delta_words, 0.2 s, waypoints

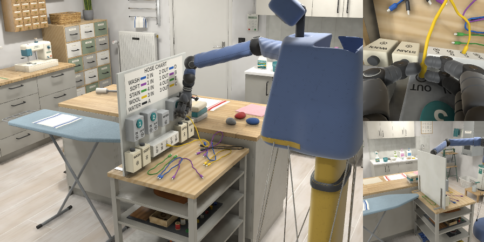R -11 903 2790, -17 98 8, -45 0 -89, 5, tips 0 -16 159, 15 11 161, -15 13 160. Base. Camera 1134, -1 32 95, 100 2 0

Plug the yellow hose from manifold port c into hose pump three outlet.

R left 7 up 1 away 4 close 5t500521486i500482489m500482490
